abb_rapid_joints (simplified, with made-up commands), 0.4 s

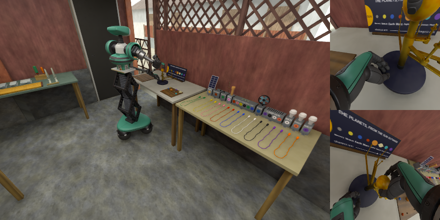R joints 40 49 -52 110 23 -95 89, 481 -257 1011, 1 1 -100, 72 -69 0, 27, tips 13 17 124, 15 74 125, 6 44 64, -10 41 57, -22 42 52. L joints 28 -8 -66 59 -18 -46 105, 453 -198 841, 13 -52 -85, -97 -26 0, 6, tips 15 -36 124, 24 -57 125, 6 -57 126, -10 -41 66, -22 -39 60. Torso joints 411. Base. Camera -1255 -1617 1659, 68 52 -53, 60 -80 -1
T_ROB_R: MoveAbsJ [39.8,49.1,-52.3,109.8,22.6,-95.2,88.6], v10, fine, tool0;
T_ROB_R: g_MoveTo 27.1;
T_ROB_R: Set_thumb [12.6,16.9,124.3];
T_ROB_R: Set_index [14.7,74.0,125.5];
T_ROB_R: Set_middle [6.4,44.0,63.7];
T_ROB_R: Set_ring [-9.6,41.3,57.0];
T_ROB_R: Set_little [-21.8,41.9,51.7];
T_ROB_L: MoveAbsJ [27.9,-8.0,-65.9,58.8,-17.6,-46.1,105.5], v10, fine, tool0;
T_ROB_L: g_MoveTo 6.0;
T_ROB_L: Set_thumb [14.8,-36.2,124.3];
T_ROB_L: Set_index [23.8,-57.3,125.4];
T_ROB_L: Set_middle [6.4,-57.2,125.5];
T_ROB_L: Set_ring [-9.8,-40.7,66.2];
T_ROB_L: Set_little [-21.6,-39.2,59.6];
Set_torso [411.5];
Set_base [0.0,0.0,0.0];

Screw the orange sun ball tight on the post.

T_ROB_R: MoveAbsJ [37.6,63.0,-51.3,112.3,39.5,-62.1,49.9], v150, fine, tool0;
T_ROB_R: g_MoveTo 31.2;
T_ROB_R: Set_thumb [13.6,13.8,124.5];
T_ROB_R: Set_index [14.4,77.5,125.5];
T_ROB_R: Set_middle [6.4,43.8,65.8];
T_ROB_R: Set_ring [-9.7,41.2,57.3];
T_ROB_R: Set_little [-21.7,40.8,52.9];
T_ROB_L: MoveAbsJ [28.2,-8.9,-65.9,55.6,-17.6,-44.6,106.0], v40, fine, tool0;
T_ROB_L: g_MoveTo 14.6;
T_ROB_L: Set_thumb [15.3,-36.1,125.0];
T_ROB_L: Set_index [24.1,-57.0,126.0];
T_ROB_L: Set_middle [6.5,-74.4,131.6];
T_ROB_L: Set_ring [-9.8,-40.7,66.3];
T_ROB_L: Set_little [-21.2,-39.2,60.1];
Set_base [0.0,0.1,0.0];
